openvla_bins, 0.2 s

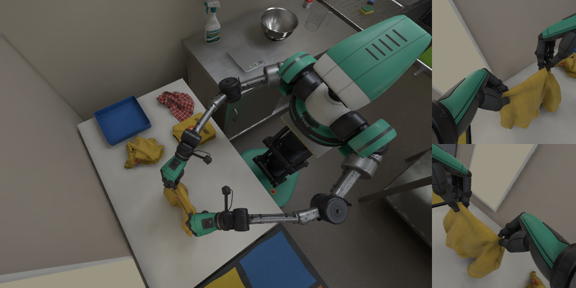R -170 171 869, -12 68 73, -62 52 -59, 0, tips 14 41 125, 23 53 126, 3 53 127, -13 47 122, -27 49 109. L -91 283 826, -40 17 90, 90 -15 42, 1, tips 13 -36 125, 22 -52 126, 1 -51 127, -12 -47 122, -28 -49 109. Base. Camera 1916, 5 -43 -90

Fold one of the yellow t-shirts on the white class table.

131 135 146 124 125 129 1 128 128 128 128 128 128 128 128 128 128 128 128 128 128 128 131 135 145 127 124 130 0 128 128 128 128 128 128 128 128 128 128 128 128 128 128 128 128 128 128
